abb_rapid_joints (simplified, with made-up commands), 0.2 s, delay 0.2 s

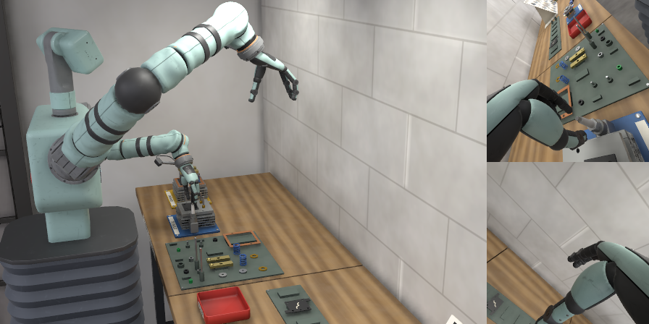R joints 130 79 -96 89 -106 95 -172, 484 -282 1465, 0 0 -100, 100 0 0, 81, tips 13 -10 103, 18 89 104, 3 90 105. L joints 5 56 -9 112 105 -83 -20, 361 296 1009, 2 1 -100, -40 92 0, 18, tips 12 -19 105, 13 -63 105, 5 -36 62. Torso joints 405. Base. Camera 85 -1639 1756, 22 93 -30, 97 -24 -3
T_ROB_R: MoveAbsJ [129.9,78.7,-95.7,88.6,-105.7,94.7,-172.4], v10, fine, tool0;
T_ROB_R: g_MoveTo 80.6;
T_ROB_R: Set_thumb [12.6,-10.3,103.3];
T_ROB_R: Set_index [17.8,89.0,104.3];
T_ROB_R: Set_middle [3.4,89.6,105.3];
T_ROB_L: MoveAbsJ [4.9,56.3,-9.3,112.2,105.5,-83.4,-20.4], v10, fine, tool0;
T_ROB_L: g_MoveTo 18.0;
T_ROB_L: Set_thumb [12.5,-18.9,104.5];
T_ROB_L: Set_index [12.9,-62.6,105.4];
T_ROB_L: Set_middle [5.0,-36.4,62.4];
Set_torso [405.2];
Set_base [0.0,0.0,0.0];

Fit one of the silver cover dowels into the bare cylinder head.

T_ROB_R: MoveAbsJ [129.8,78.7,-95.7,88.6,-105.6,94.7,-172.4], v10, fine, tool0;
T_ROB_L: MoveAbsJ [3.4,47.0,-15.1,118.8,80.5,-78.0,2.6], v200, fine, tool0;
T_ROB_L: g_MoveTo 10.0;
T_ROB_L: Set_thumb [12.5,-23.1,104.4];
T_ROB_L: Set_index [13.0,-54.9,105.4];
T_ROB_L: Set_middle [5.0,-37.3,62.4];
Set_base [0.0,0.1,0.0];
